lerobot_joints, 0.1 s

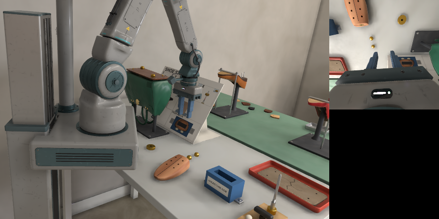R joints -37 21 -7 132 5 27 -9, 373 187 171, 1 0 -100, -57 82 0, 36. Torso joints 555. Base. Camera 104 -886 555, 16 93 -32, 99 -14 9
{"j1.pos": -37.0, "j2.pos": 20.7, "j3.pos": -7.0, "j4.pos": 132.1, "j5.pos": 5.4, "j6.pos": 27.1, "j7.pos": -9.4, "grip.pos": 33, "t1.pos": 555.2, "forward.pos": 0.0, "left.pos": 0.0, "turn_left.pos": 0.0}

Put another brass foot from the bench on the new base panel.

{"j1.pos": -26.7, "j2.pos": 28.4, "j3.pos": -1.9, "j4.pos": 133.6, "j5.pos": 3.4, "j6.pos": 17.7, "j7.pos": -26.8, "grip.pos": 33, "t1.pos": 555.2, "forward.pos": 0.0, "left.pos": 0.1, "turn_left.pos": 0.0}
